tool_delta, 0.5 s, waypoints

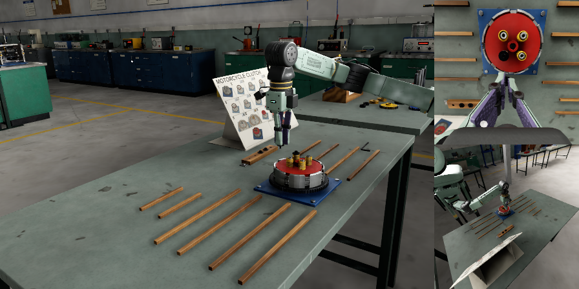R 174 335 1045, 0 100 1, -62 1 -79, 4. Base. Camera 468, -1 31 95, 100 4 0

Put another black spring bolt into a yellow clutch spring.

R549533496500500428496 B501500500
